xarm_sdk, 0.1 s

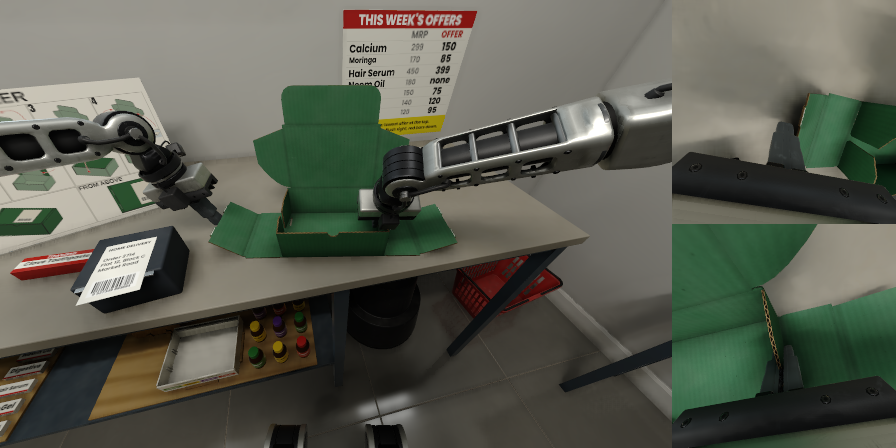R 514 -96 19, 48 1 -88, 2 -100 0, 2. L 502 269 39, 14 -28 -95, 2 -96 28, 0. Base. Head 0 42. Camera 123 0 365, 74 0 -67, 0 -100 0
right.set_servo_cartesian([513.6, -96.2, 18.5, -179.9, -28.4, 1.1])
right.set_gripper_position(18)
left.set_servo_cartesian([502.3, 269.3, 39.0, 163.3, -7.4, 3.4])
left.set_gripper_position(0)
base.move(0.0, 0.0, 0.0)
head.move(0.1, 42.1)

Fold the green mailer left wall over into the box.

right.set_servo_cartesian([513.0, -96.4, 13.5, -180.1, -28.3, 1.3])
right.set_gripper_position(2)
left.set_servo_cartesian([503.4, 259.6, 43.9, 161.8, -7.4, 3.6])
left.set_gripper_position(3)
